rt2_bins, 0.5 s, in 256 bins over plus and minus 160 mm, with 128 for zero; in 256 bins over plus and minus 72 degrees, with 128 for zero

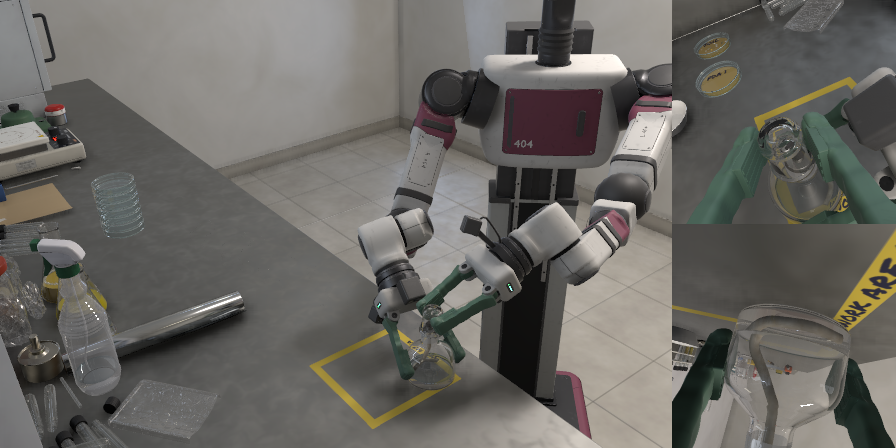R 624 -196 933, 68 45 -57, -56 83 -1, 71. L 622 -192 1016, 47 -76 -45, -85 -53 0, 28. Camera 1416 -150 1597, -86 -19 -47, -19 98 -6

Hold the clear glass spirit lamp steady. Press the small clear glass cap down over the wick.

0 128 128 128 128 128 128 101 128 127 148 128 128 128 253
